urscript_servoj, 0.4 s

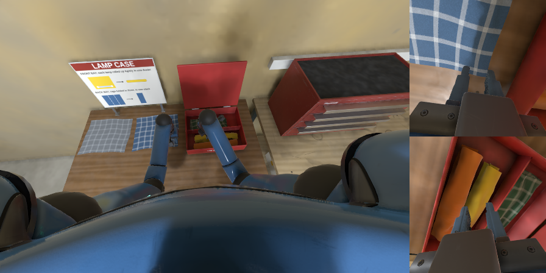R joints -25 8 109 -4 -108 -102, 467 -53 127, 17 0 -99, 81 57 14, 30. L joints -8 9 93 0 -102 8, 486 156 46, 0 0 -100, 0 -100 0, 30. Torso joints 748. Base. Head -6 63. Camera 93 -6 834, 45 -5 -89, -10 -99 0
servoj([-0.4372, 0.1357, 1.9027, -0.0767, -1.8852, -1.7741]) # right
rq_move(175) # right
servoj([-0.1459, 0.1530, 1.6289, -0.0004, -1.7831, 0.1466]) # left
rq_move(175) # left
set_torso([0.748])
set_base([0.000, 0.000, 0.0000])
set_head([-0.1016, 1.0978])

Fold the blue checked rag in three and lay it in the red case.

servoj([-0.1509, 0.1499, 1.5649, -0.0004, -1.7166, 0.1513]) # left
